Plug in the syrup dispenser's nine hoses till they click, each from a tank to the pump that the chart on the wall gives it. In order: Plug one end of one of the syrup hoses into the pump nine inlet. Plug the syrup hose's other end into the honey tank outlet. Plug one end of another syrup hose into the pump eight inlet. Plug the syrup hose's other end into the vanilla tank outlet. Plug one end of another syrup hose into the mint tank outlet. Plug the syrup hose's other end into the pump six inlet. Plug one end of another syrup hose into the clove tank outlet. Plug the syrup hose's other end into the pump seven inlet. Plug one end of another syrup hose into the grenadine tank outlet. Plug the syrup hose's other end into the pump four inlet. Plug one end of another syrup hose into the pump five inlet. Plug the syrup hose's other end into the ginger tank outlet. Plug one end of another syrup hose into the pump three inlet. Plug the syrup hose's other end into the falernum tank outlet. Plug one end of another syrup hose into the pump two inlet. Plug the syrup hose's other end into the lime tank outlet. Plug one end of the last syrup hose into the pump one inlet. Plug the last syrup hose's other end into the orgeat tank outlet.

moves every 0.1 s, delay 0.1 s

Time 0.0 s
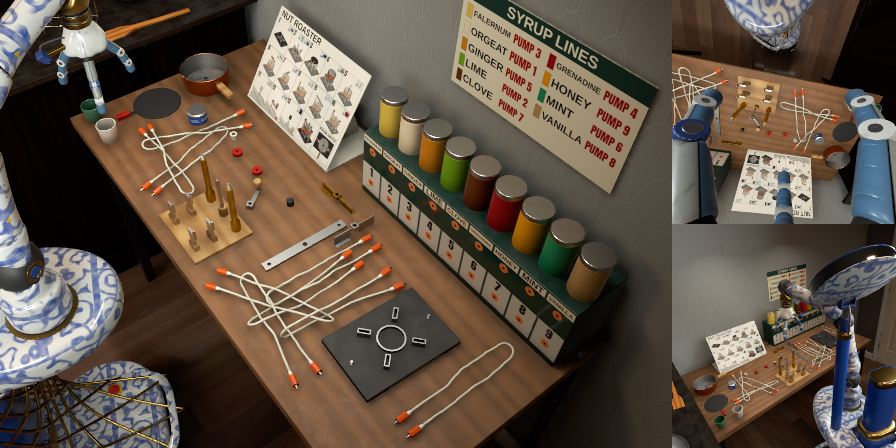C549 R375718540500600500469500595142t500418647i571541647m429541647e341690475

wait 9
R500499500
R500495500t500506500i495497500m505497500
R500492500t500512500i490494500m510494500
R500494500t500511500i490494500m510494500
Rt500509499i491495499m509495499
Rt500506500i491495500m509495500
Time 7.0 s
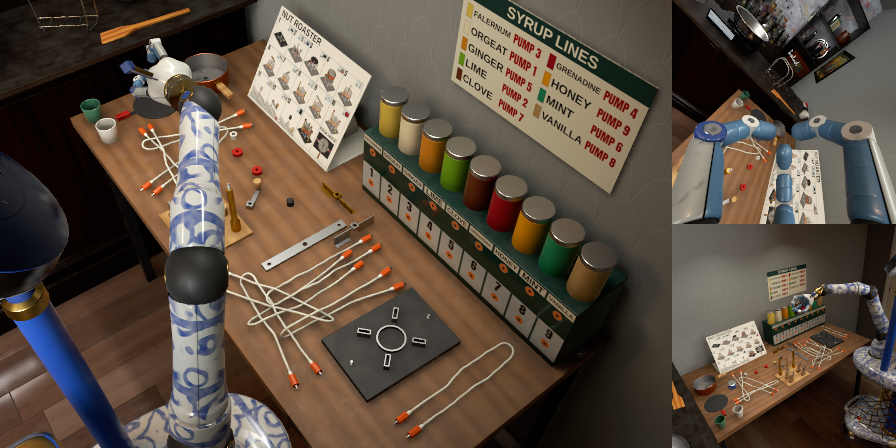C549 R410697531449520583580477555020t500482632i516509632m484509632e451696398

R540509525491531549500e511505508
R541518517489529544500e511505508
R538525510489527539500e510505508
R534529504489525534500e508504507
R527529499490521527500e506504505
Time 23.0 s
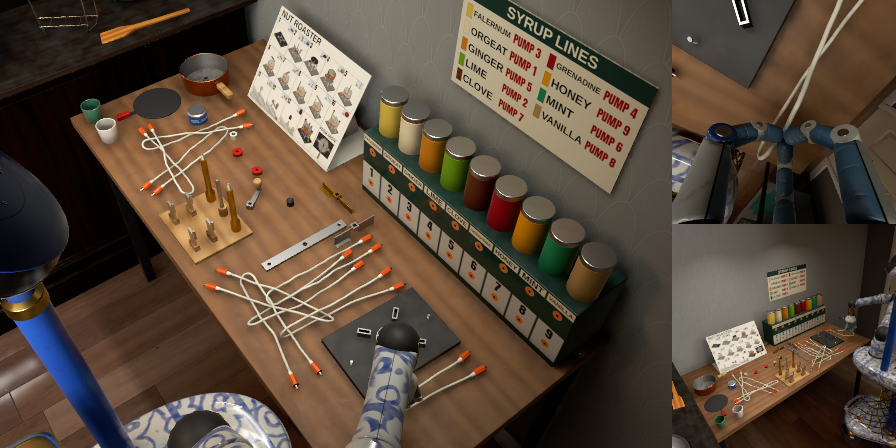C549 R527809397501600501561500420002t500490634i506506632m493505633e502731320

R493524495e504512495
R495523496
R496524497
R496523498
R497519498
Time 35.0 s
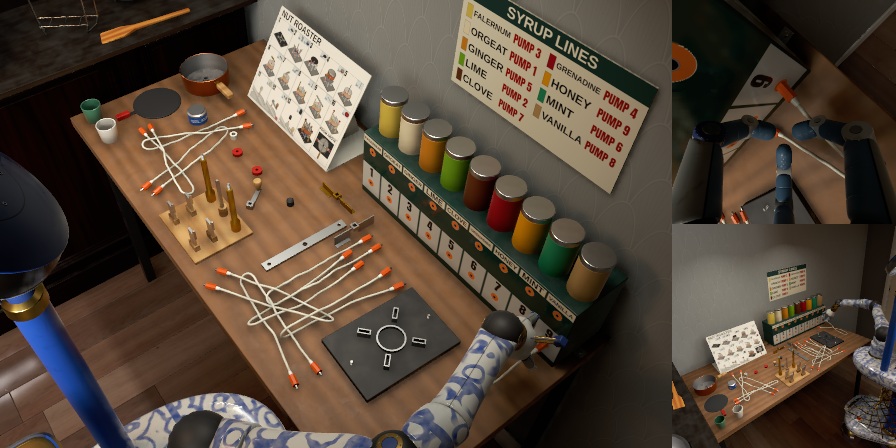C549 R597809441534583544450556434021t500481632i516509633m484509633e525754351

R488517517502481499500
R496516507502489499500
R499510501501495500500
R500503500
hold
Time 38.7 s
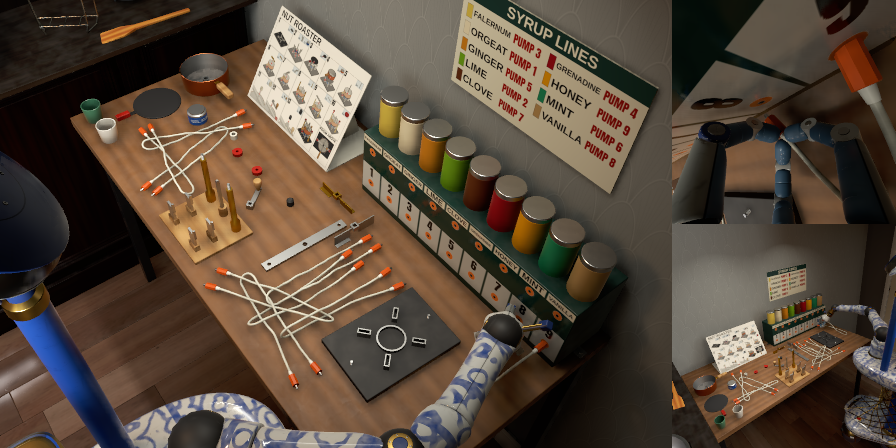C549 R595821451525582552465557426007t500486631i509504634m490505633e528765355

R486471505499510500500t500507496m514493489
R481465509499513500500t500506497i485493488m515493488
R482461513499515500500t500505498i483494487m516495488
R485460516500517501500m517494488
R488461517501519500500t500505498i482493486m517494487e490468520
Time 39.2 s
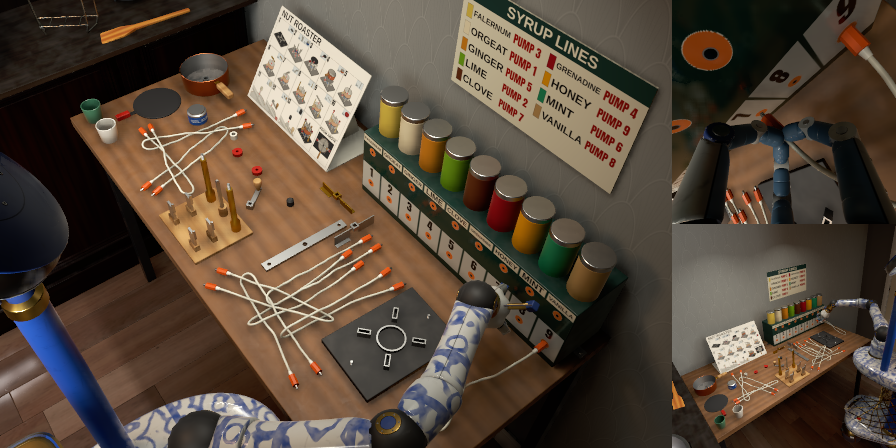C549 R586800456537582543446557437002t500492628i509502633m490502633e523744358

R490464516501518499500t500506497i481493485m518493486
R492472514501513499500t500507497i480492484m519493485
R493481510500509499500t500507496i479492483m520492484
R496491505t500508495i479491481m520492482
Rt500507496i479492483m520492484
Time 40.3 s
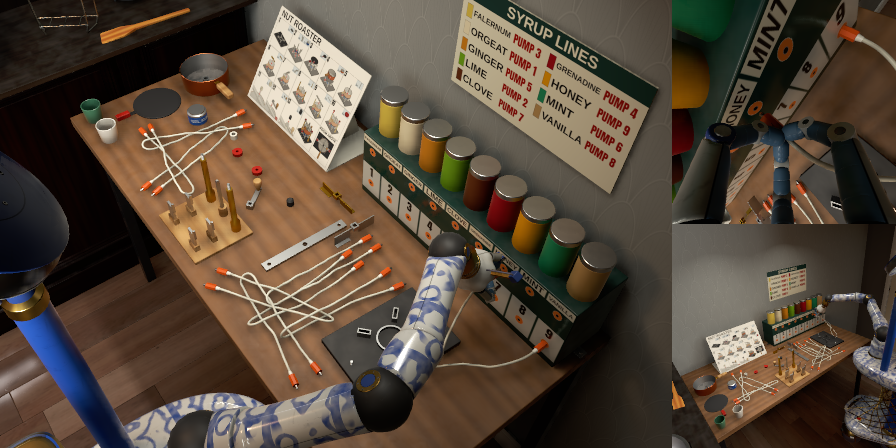C549 R582787462547581535435558451001t500492629i509501634m491502634e519734366

R506500507500501500500
R506500506
R507500505
R508500505t500507496i480492484m519492485
R510501506t500508494i478490481m521491482
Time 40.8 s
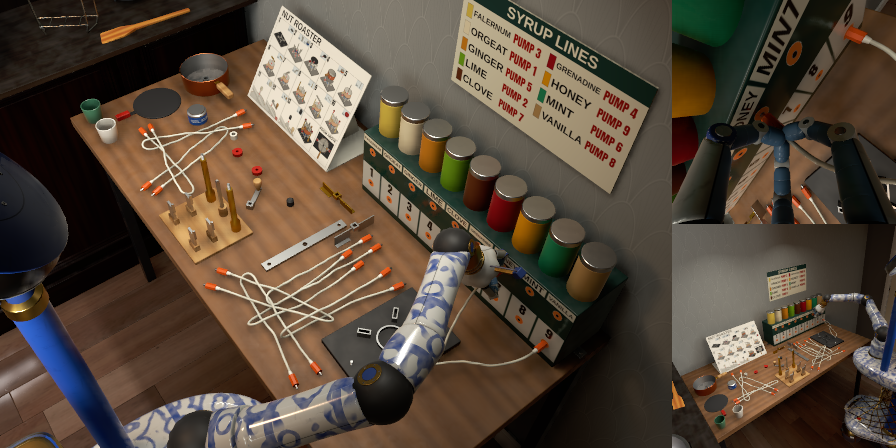C549 R585787465547582534434558452001t500493630i509502635m491503635e520735371

R511502507t500509494i477489479m522489480
R510502507t500509493i476488478m523488479
hold
R504502502
R499502498
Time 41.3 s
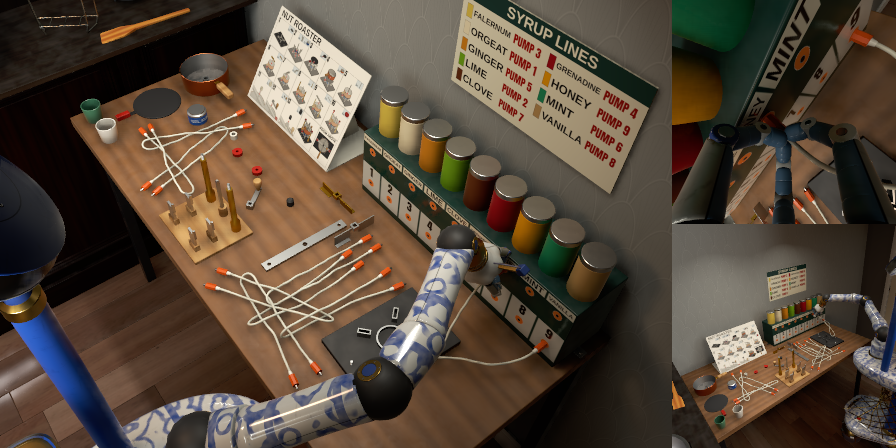C549 R587787466547582534434558452001t500495629i509504635m491505635e520737373

R497501497
hold
R498500498t500509494i477489480m522490481
Rt500510493i475489478m523489479
Ri475489477m523490478
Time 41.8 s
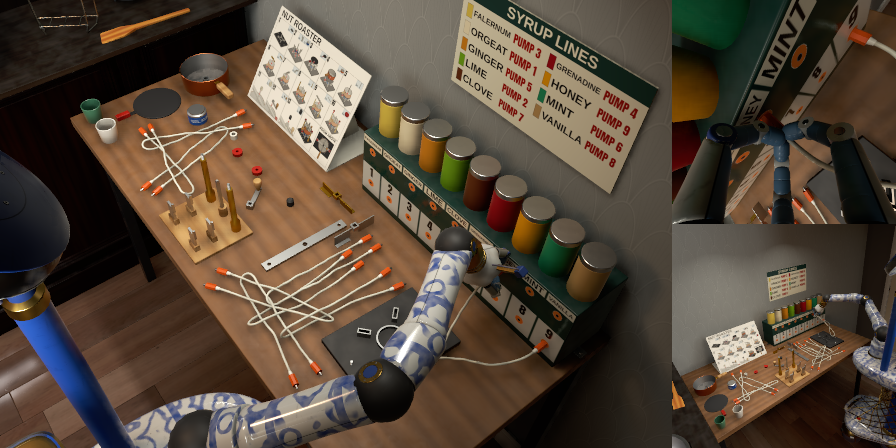C549 R586787465547581534434558452001t500493630i509502635m491502635e520735371

Rt500511492m524490478
Rt500509493i478490479m521491480
Rt500501498i489497489m511497489
Rt500493501i502504495m498504495
Rt500490503i507507498m493507498
Rt500491503i508508499m493508499
Ri506506501
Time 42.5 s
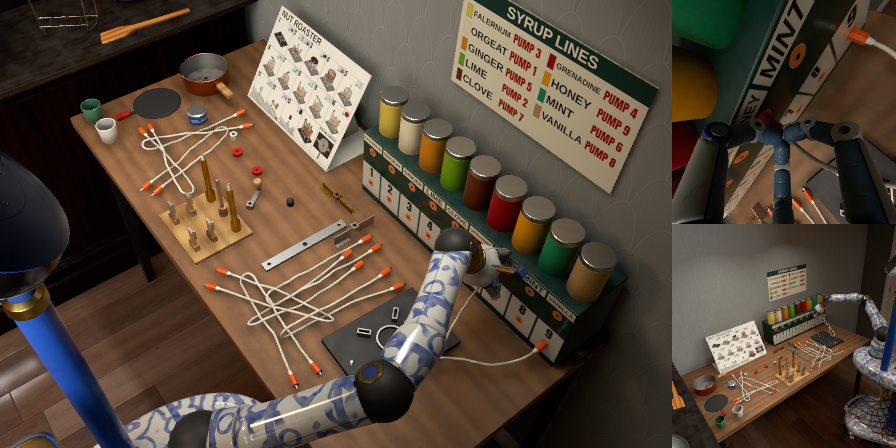C549 R586787465547581534434558452008t500487631i510504632m489505631e520735371

Rt500497501i502502500m498502500
Rt500499500
hold
R499500499
R498500499
R498499498
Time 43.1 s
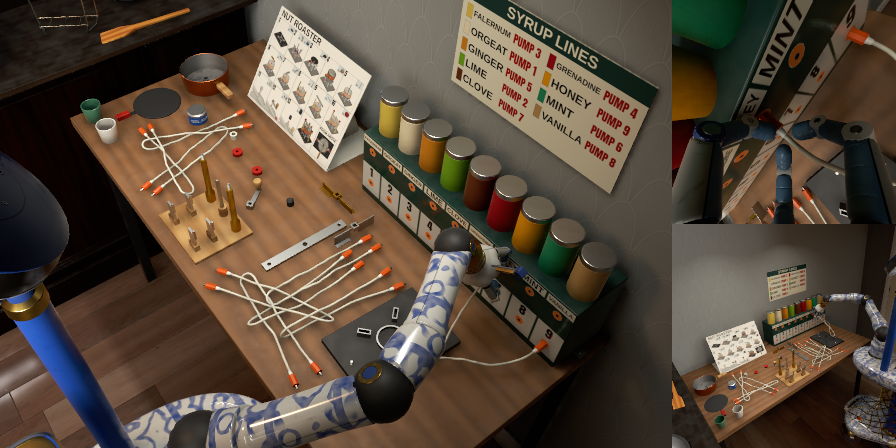C549 R585787465547581534434558452021t500482632i516509633m484509632e519735370

R497495497
R495489496
R492486497
R488486498
R481493503
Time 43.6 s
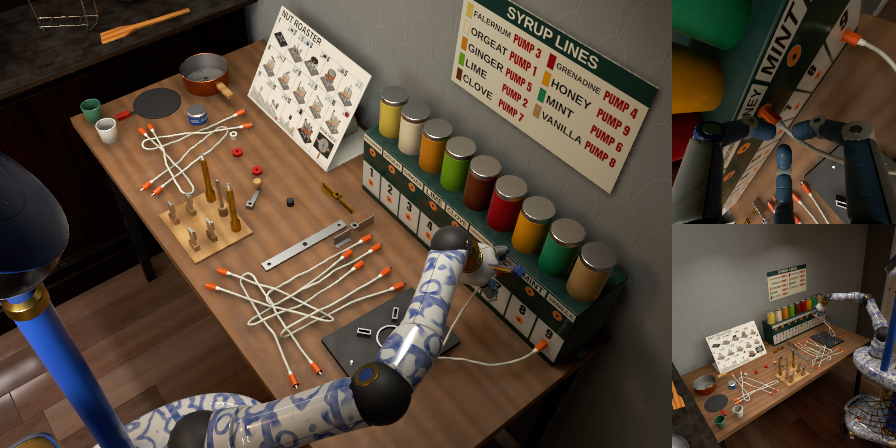C549 R583784463547581534434558452021t500482632i516509632m484509632e518732368

R472505510500499500500e497494499
R465514516
R462520519500499501500
R460524521
R460526521500499501500
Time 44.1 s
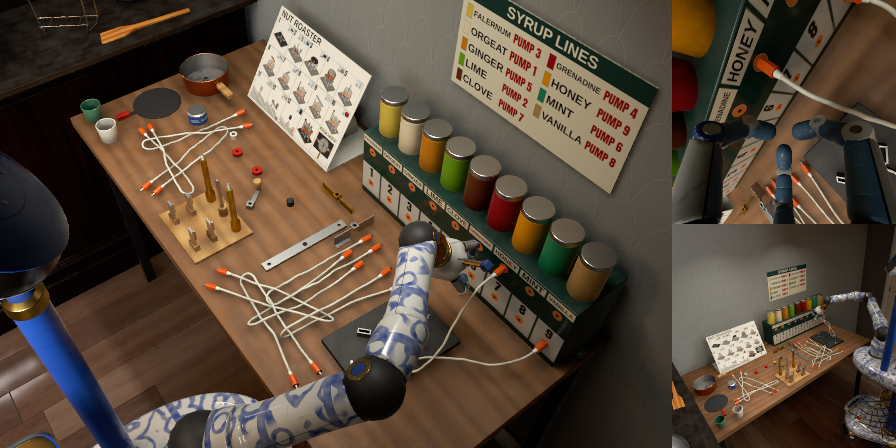C549 R567787469547581535435558452021t500482632i516509632m484509632e516728369

R462526521e500503518
R463526521500498500500e500505520
R462528522e499506523
R461527522e499507526
R463526521499499501500e499509527
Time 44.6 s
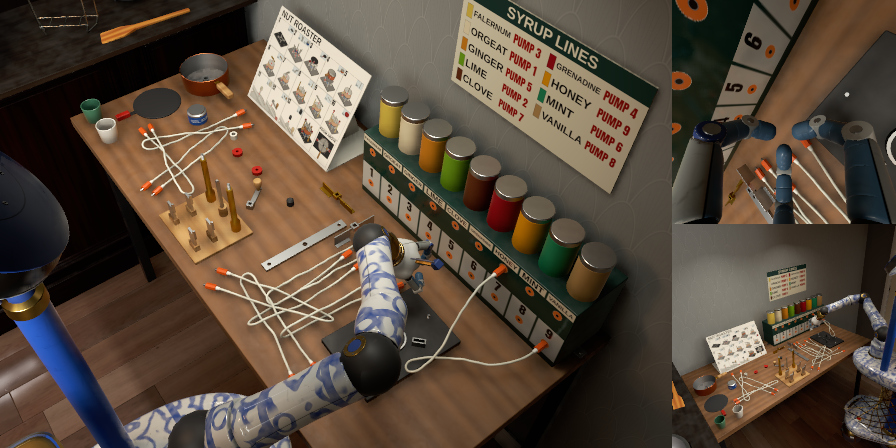C549 R545802481546581536436558450021t500482632i516509632m484509632e515729380

R465525520499498501500
R469521517
R478516512500499500500
R488511507
R495505503
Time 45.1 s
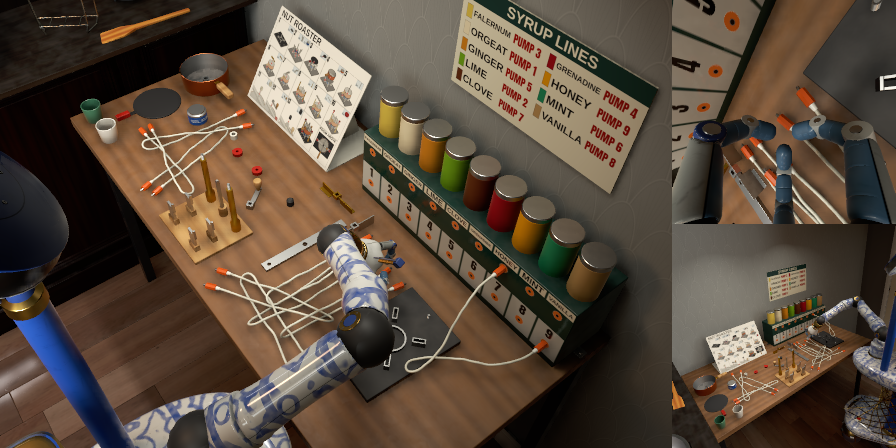C549 R528815491545582536436558449021t500482632i516509632m484509632e513734394

hold
hold
hold
R503507502500498500500
R506515504500496500500
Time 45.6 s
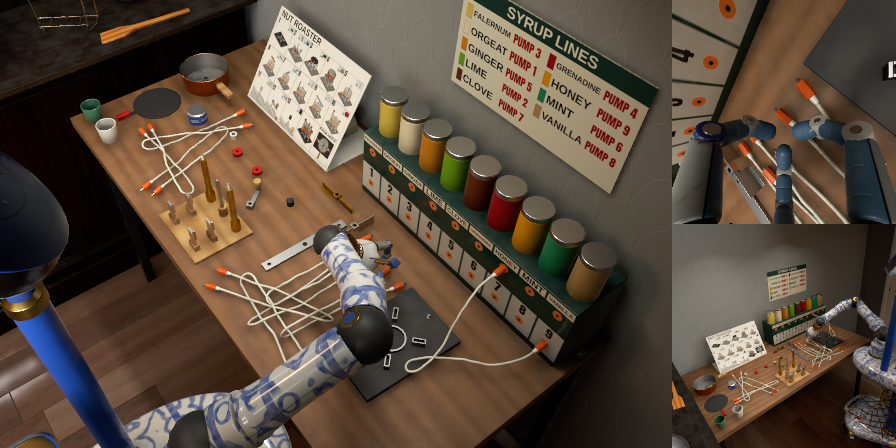C549 R527816492545582536437558448021t500482632i516509632m484509632e513734395

R506518505500497500500
R504517504500497500500
R502516502
R502513501e504511502
R501508501
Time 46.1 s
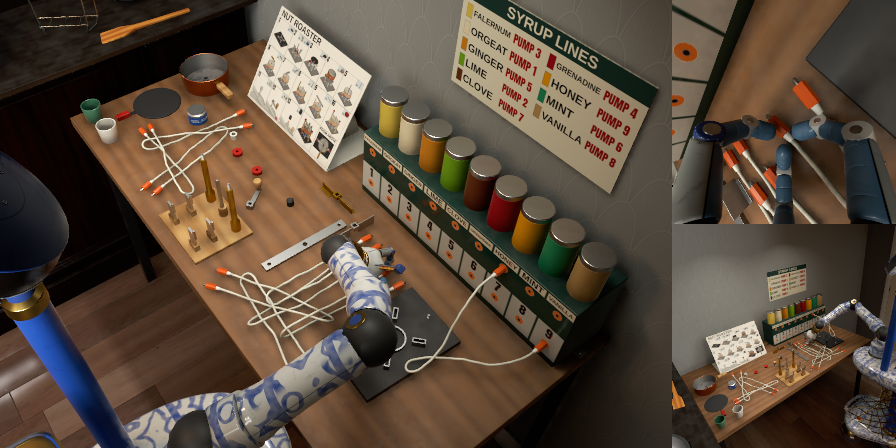C549 R529826494543582538440557445021t500482632i516509632m484509632e515740397

hold
Rt500505500i496499501m504498500
hold
Rt500502500m504498500
Rt500498500i495499500m504498500
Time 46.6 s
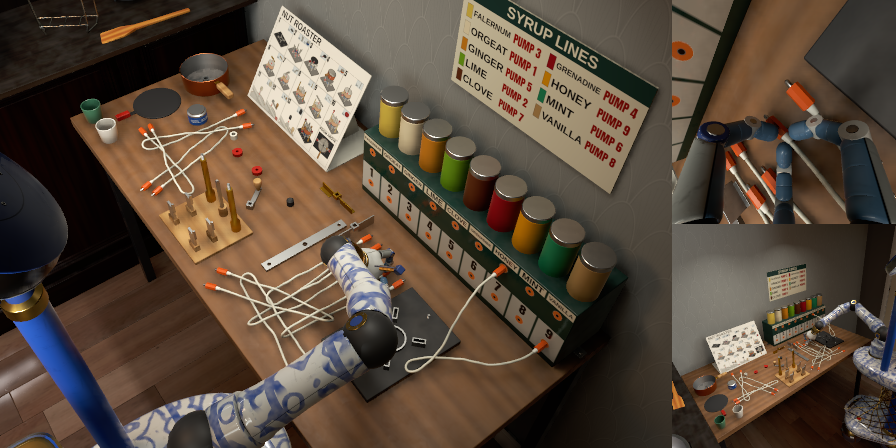C549 R529826494543582538440557445014t500485632i514506633m487508632e516742398

Ri495499500m504498500
Ri495499500m500500501
Ri495499500m499501500
Ri499501500m500499500
Rt500502499i496500498m504498498
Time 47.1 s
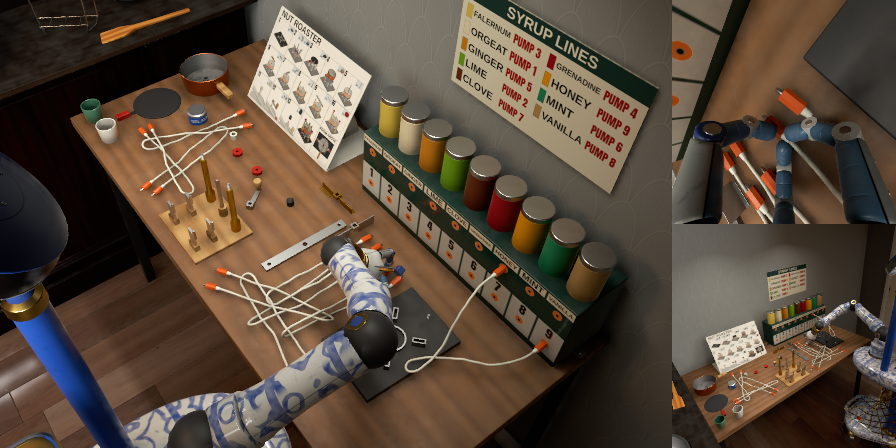C549 R529827494543582538440557445011t500482632i510504633m489507633e516742397

Rt500504499i495499497m506497497
R501500501i495499497
R501497501
R500494501t500503499i494499496m505497497
R500491500
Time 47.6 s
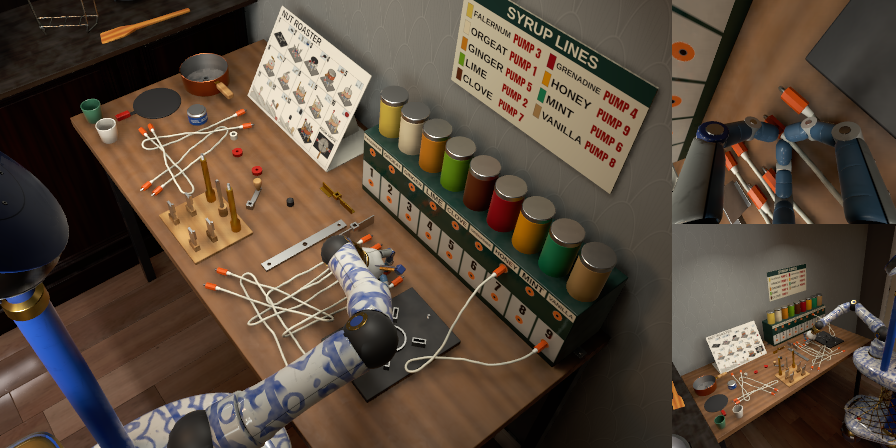C549 R529826494543582538440557445009t500485631i510504633m490505632e516741397

R500490500i494499497
R500490500i495499497m504498498
R500492500
hold
hold
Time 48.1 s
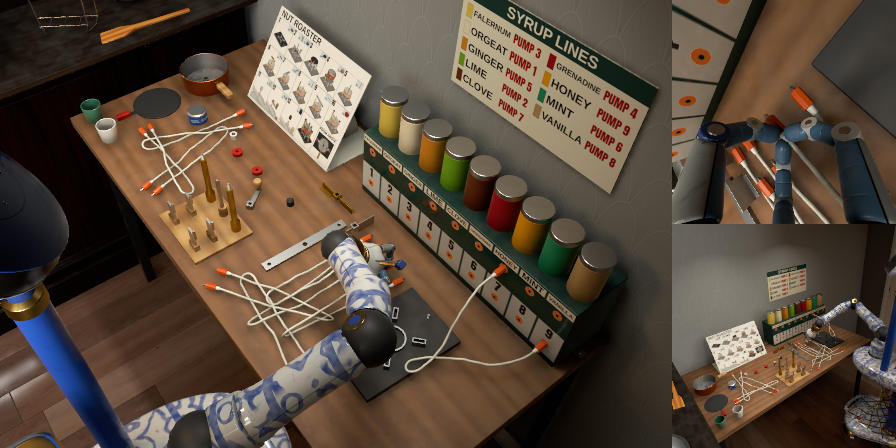C549 R529821494543582538440557445008t500486631i510504633m490505633e515739396

hold
R501491493500503500500t500503499i492497495m508496495
R503482486500507500500t500506497i487495491m512494491
R504474480500510500500t500507496i486494489m513493490
R504469477500512500500t500507496i485494488m514493489e494479484
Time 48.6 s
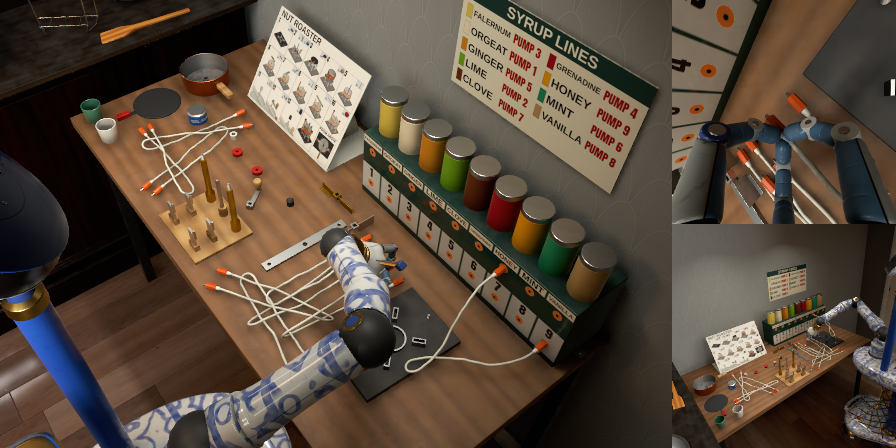C549 R530814489546582535435558451003t500490628i509502633m491503632e513733392

R505467474500514500500t500505498i484495488m515494489
R506467473500514500500m516494488
R507469471499513500500t500505498i483494487
R509472469499512500500t500506498i482493486m517493487
R512478466499509501500t500506497i481493485m518492486e493484474
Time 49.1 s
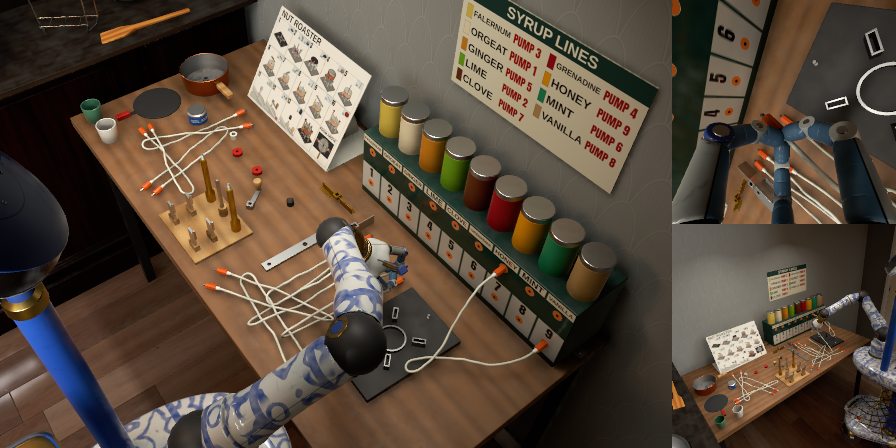C549 R534797473553581523425558468002t500492628i509501633m491503633e508720382

R515484464499507501500t500507496i480492483m519492484e495488470
R517487462500506500500t500508495i479492482m520491483e494489468
R517489462500505500500e493489468
R517490461499505500500t500509495i478491481m521491482e492490469
R517490462499505500500e491492470
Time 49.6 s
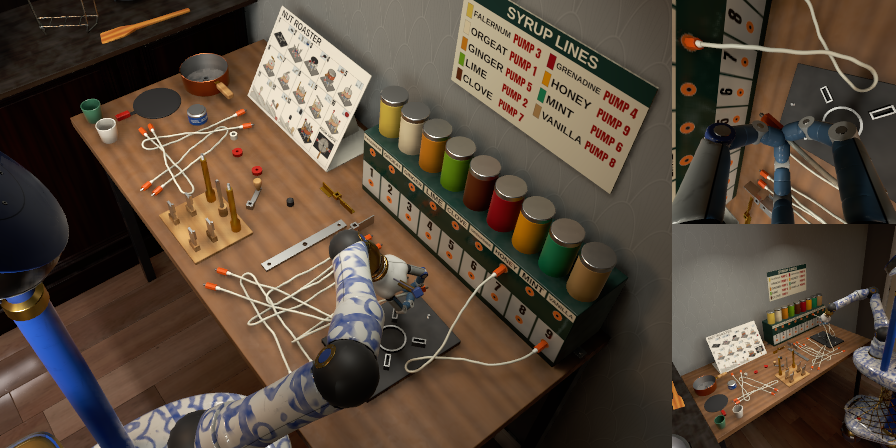C549 R543790452555582517422558476001t500492628i509501634m491502633e504714364

R517491462500505500500m522490481e490493470
R517491463500504500500e491495472
R518494469499504500500t500506497i481493485m518492486
R521499478t500505497i482493486m517493486
R530505487499498501500
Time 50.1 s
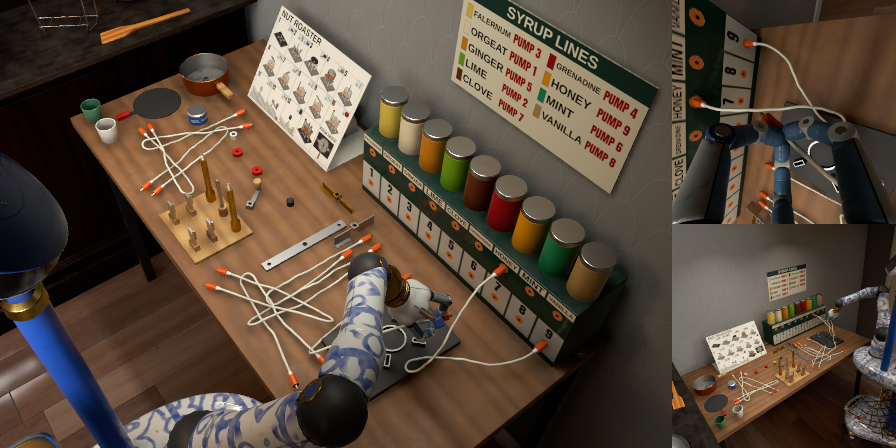C549 R552786436556582513421558482001t500492629i509501634m491502634e501712352

R539509492500493501500t500506497
R543513495500490501500i481493484m518492485
R544515497500488500500t500508495i479492482m520491483e522530491
R542519502500488499500t500509494i478491480m521490481e523532495
R539524507500489499500i477490479m522490479
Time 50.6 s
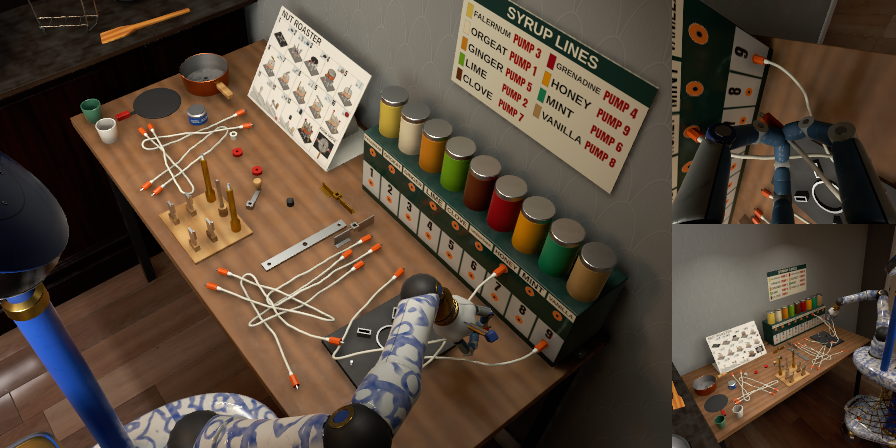C549 R574793433552583521423556469001t500493629i509502634m491502634e509723346

R534528513501490499500t500510494
R529531518501490499500m522490480
R523531522501490498500
R517529525501491498500
R512523522501493498500
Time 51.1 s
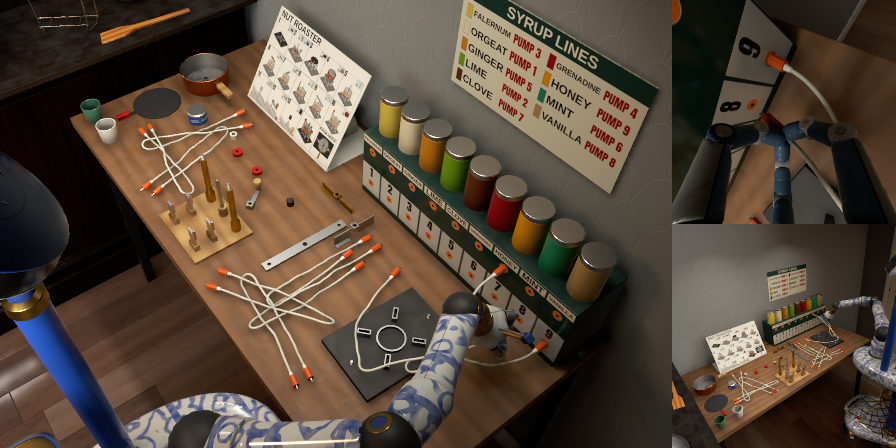C549 R590809442547582531431557455001t500493629i509502635m491503634e521740351

R509516517501495498500
R505508510
R501502504t500508495i478491481m521490482
Rt500506497i481493485m518492486
hold
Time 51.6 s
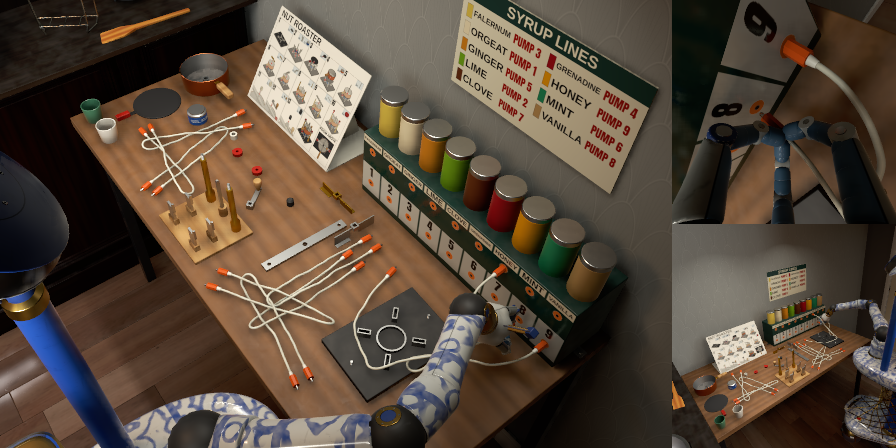C549 R594815448547581535435558451001t500493629i509502635m491503634e524747357

hold
Rt500506496m518492485
hold
hold
hold
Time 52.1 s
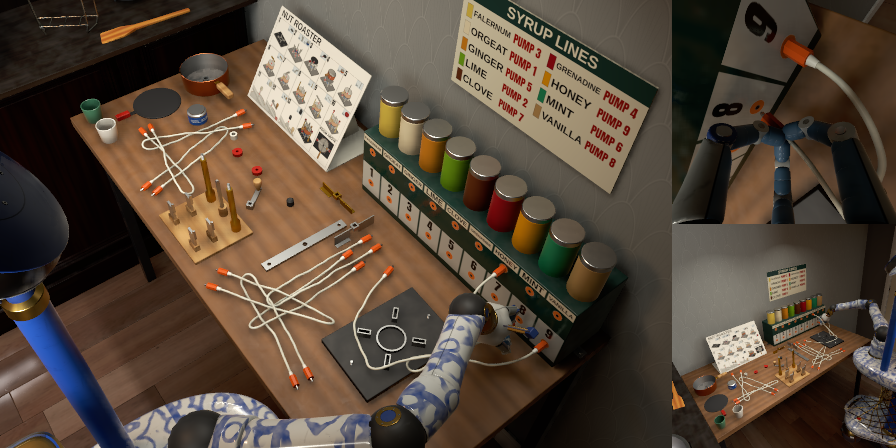C549 R594815448547581535435558452001t500493630i509502635m491503635e524747357

hold
hold
hold
hold
hold
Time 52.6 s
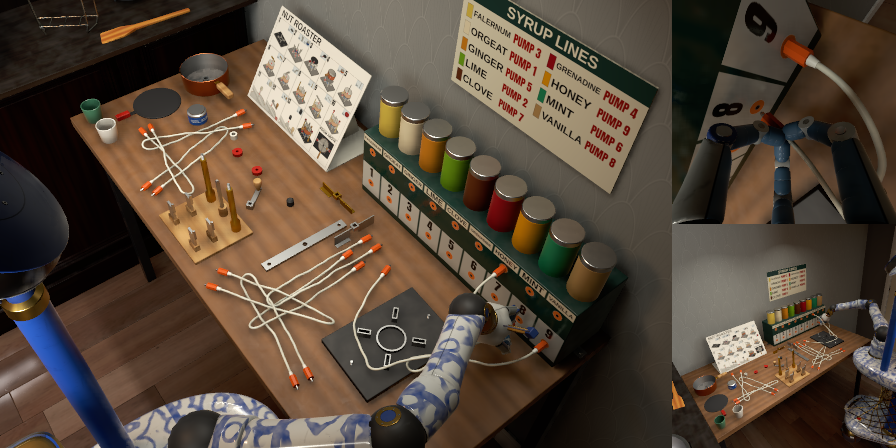C549 R594815448547581535435558452001t500493630i509502635m491503635e524747357

hold
R504500502499500501500
R508500505498500502500
R508500506
R506500505
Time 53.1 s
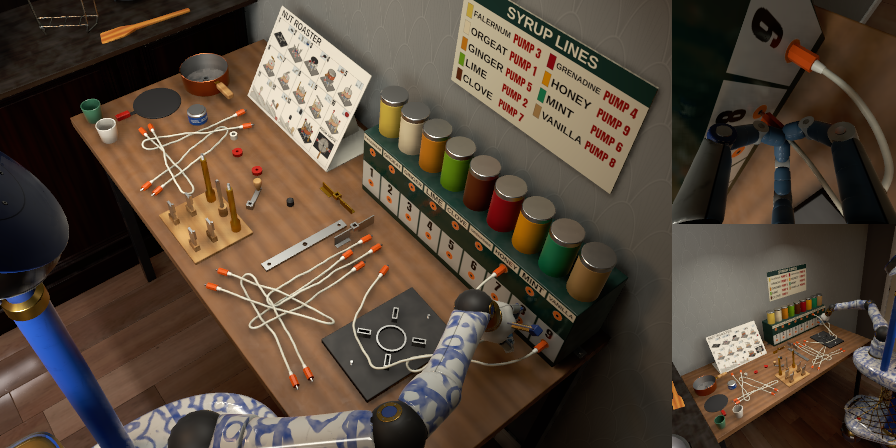C549 R596815449545583533434556451001t500493630i509502635m491503635e525748360

R507500506500500500500t500507496i480492484m519491484
R509501507t500508495i478490482m520490482
R510500508t500508494i477489479m522488480
R510501509t500509493i476488478m523487478
hold
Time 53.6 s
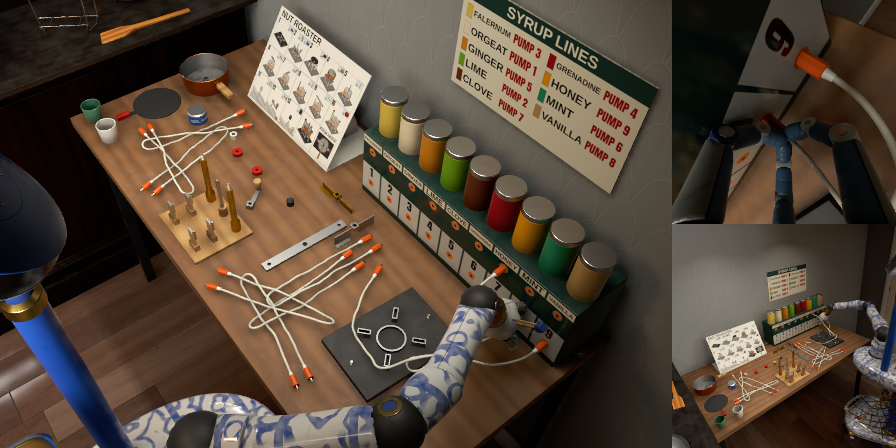C549 R598815451545583533433556451000t500495629i509504635m491505635e526750363

hold
R502502503
R497502500
R497501499i475487478
Re501504498
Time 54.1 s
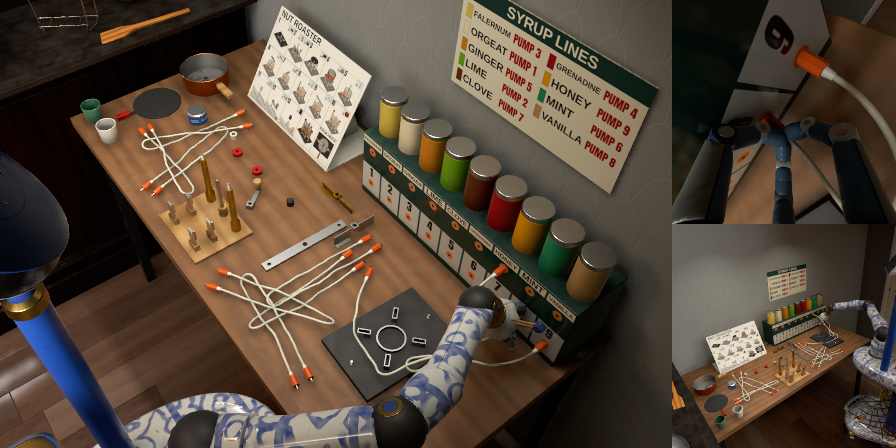C549 R598815451546583533434556451000t500494630i509503635m492504635e525749362

hold
hold
hold
hold
hold
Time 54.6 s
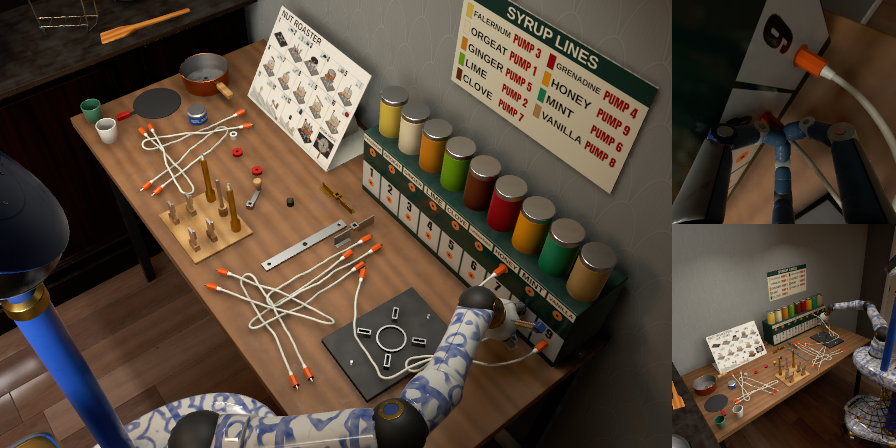C549 R597815450545583533434556451000t500494630i509502635m492503635e526750362

hold
hold
hold
Ri476489478
R499500500t500505496i482493484m517492485
Rt500496500i495500493m504500493
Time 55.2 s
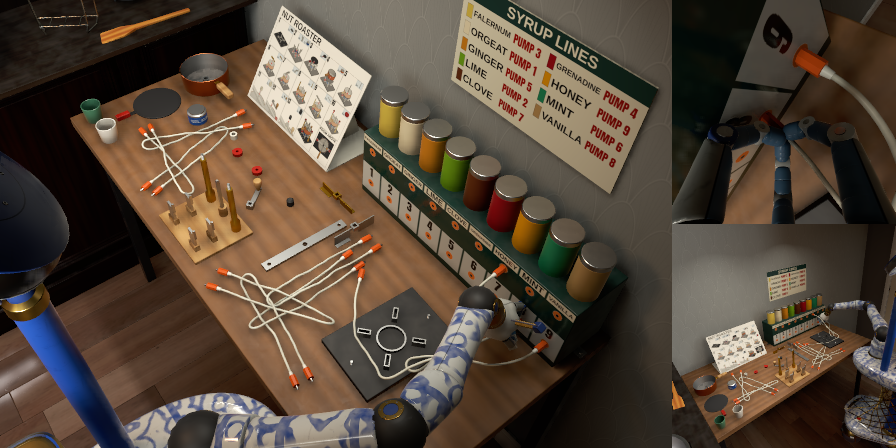C549 R597815450545583533434556451000t500494630i509502635m492503635e526750362

Rt500490502i505506497m494505497
Rt500490503i507508498m493507498
Rt500490504i507508499m492507500
Rt500493503i504503500m496503501
Rt500494503
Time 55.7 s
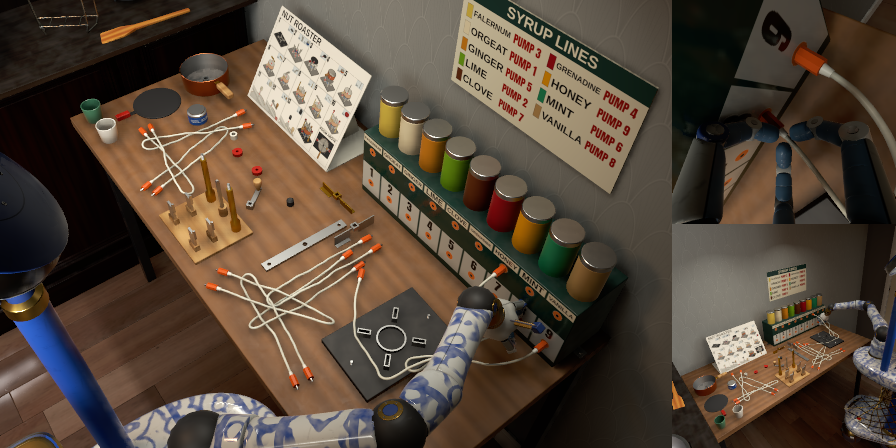C549 R597815450545583533434556451017t500485631i515509632m485508632e526750361

Ri500499501
R500500500t500496502
hold
R499500500
R499499499t500498501
R497492497
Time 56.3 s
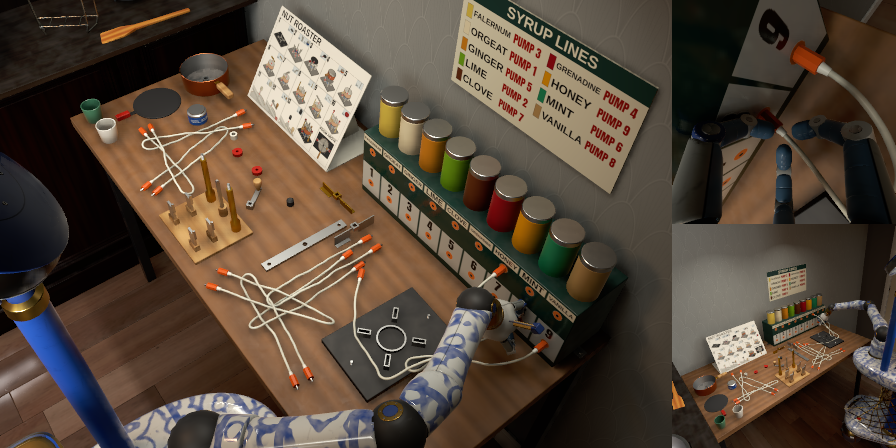C549 R596815450545583533434556451022t500480634i516509633m484509632e525750361

R494485495t500501500
R492482492500498501500t500502499
R491481490499495501500t500503499
R485477486499489502500t500502499
R478474483498483502500
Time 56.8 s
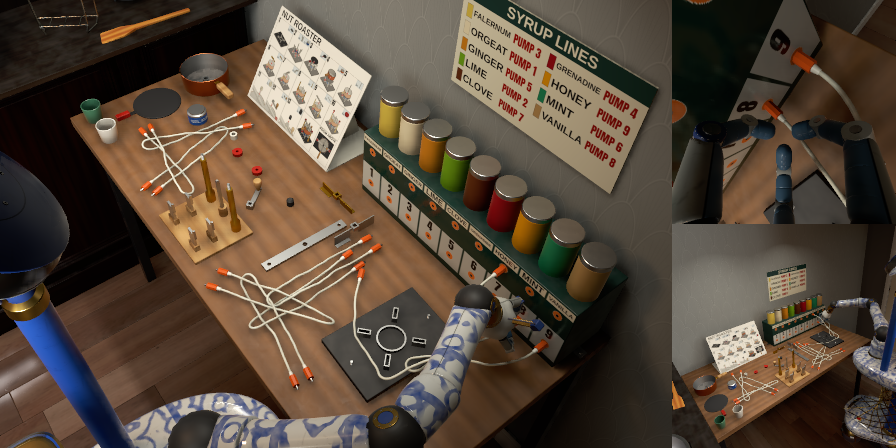C549 R592806446543583535436555446021t500481633i516509633m484509632e523745356

R469473486498480502500
R461475493499480502500
R455480503500481502500e493497480
R453487513501483502500e496500487
R453495521501485501500e499500497
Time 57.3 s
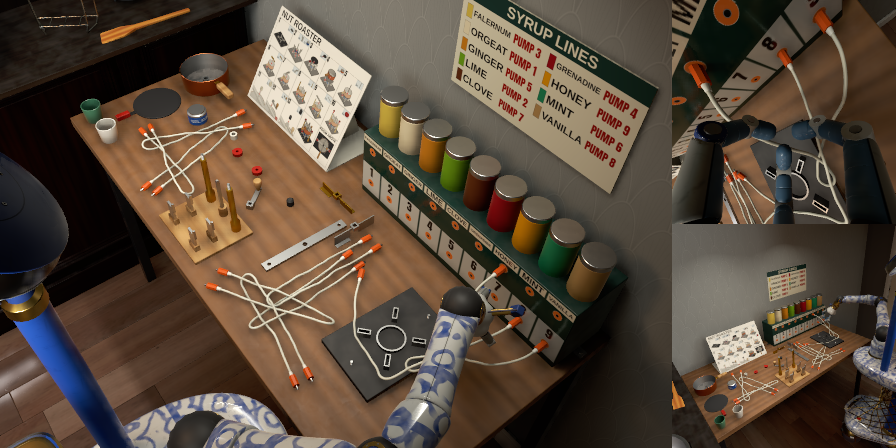C549 R572793443527585546458553427021t500482633i516509633m484509632e518740342

R454500526501486501500
R456503529501486501500
R458507531502487500500
R460510532502488500500
R461513533502489500500
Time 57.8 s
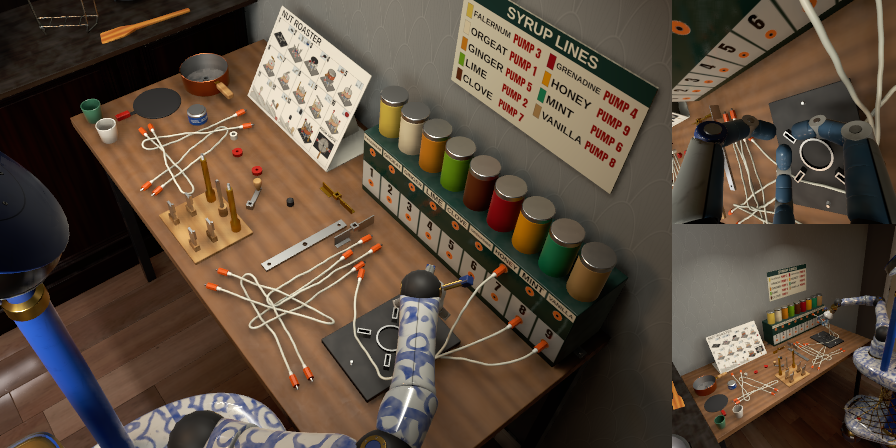C549 R547795458515583553478555420021t500482633i516509633m484509632e519740344

R463515534502491500500e508507523
R464516534502493500500e508507526
R465519533501496500500
R466521533
R469523532
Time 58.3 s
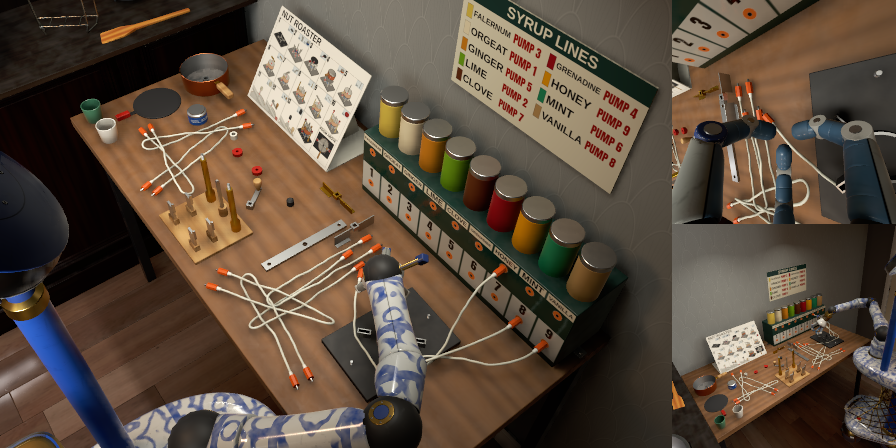C549 R526804477508582556489557418021t500482633i516509633m484509632e523742359

R472524529e501505534
R479521521
R488517513
R495510506
hold
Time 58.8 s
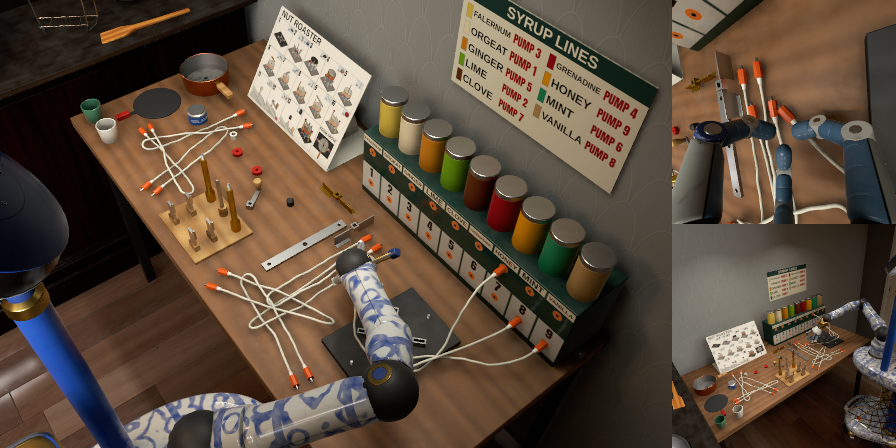C549 R515816489508582557489557419021t500482633i516509633m484509632e523744376

hold
R500499499
R500501500
R502508503500502500500
R503514506500504500500
R502517507500504499500
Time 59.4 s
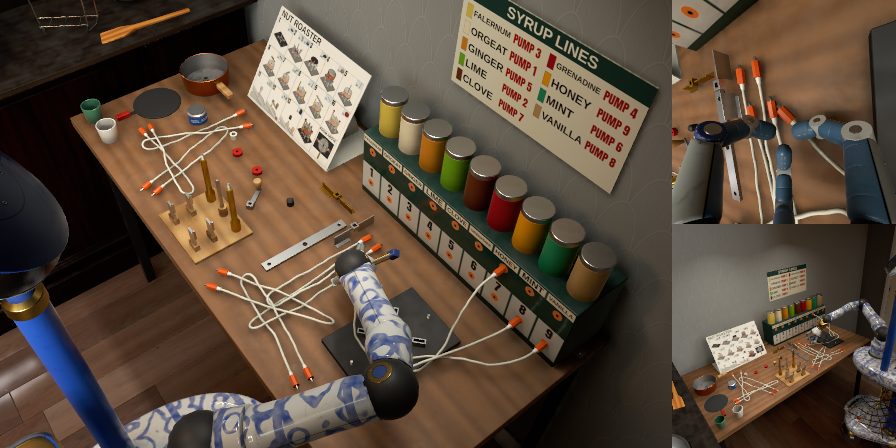C549 R515818489509582556487557419021t500482633i516509633m484509632e523744377

R502518505500504499500
R501516503
R501513502e503511503
R500508501
hold
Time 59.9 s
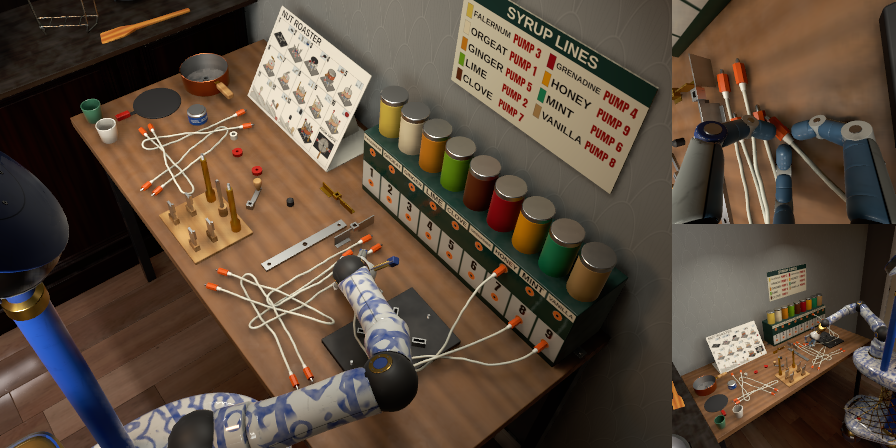C549 R516826492512582556484557420020t500482632i516509633m484509632e524749381

R500503500500500500500i495498500m504498500
Rt500500501
Ri495498500m504498501
Ri495498499m504498500
Ri495497500m500501500
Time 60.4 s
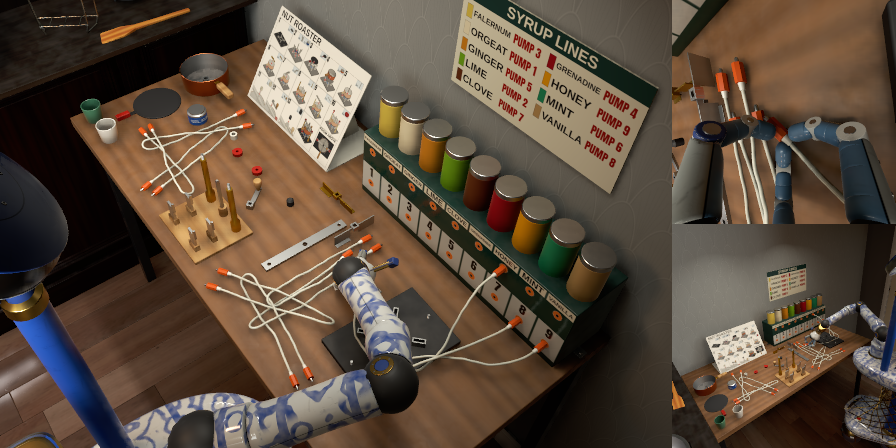C549 R516827492512582556484558420015t500481632i512507633m487507633e524749381

R501502500
Rt500502499i498499498m503499498
Rt500504498i496497495m506497496
R500500500i495497495m507497497
R501497500i495497496
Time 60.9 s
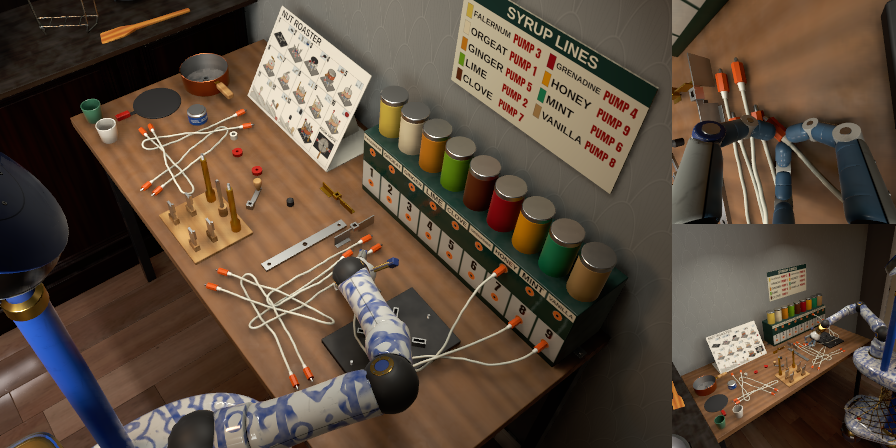C549 R516827492512582556484558420013t500482632i510505633m488506632e524749381

R500493501
R500491500t500502500
R500490500
R500490500i495498497
R500492500i494498497m505498497
